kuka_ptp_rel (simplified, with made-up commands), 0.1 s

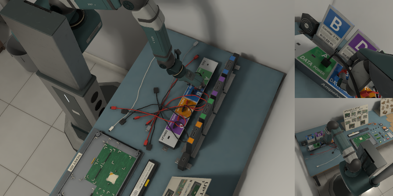R joints 83 62 107 -32 7, 142 -554 47, 8 -11 -99, 2 -99 11, 0, tips 17 36 107, 19 54 110, 6 45 63. Torso joints 768. Base. Camera -565 -799 1431, 36 27 -89, 48 -87 -7

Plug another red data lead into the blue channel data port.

PTP_REL {A1 -0.01, A2 -0.18, A3 0.13, A4 0.05, A5 0.01}
